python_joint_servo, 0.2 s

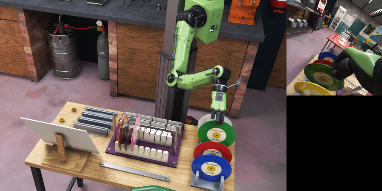R joints 25 34 107 -99 48, 552 -420 1022, 13 -9 -99, 59 -79 15, 0, tips 15 40 123, 24 52 125, 6 52 125, -10 40 62. Torso joints 741. Base. Camera 1116 -1383 1956, -60 53 -60, 64 77 4
arm.servo_j([0.435, 0.587, 1.861, -1.735, 0.843])
arm.gripper.move(0.000)
arm.move_thumb(0.015, 0.040, 0.123)
arm.move_index(0.024, 0.052, 0.125)
arm.move_middle(0.006, 0.052, 0.125)
arm.move_ring(-0.010, 0.040, 0.062)
torso.move(0.741)
base.move(0.000, 0.000, 0.000)

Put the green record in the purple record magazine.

arm.servo_j([0.363, 0.638, 2.000, -1.671, 0.912])
arm.move_thumb(0.017, 0.054, 0.118)
arm.move_index(0.022, 0.044, 0.122)
arm.move_middle(0.006, 0.045, 0.122)
arm.move_ring(-0.010, 0.040, 0.059)
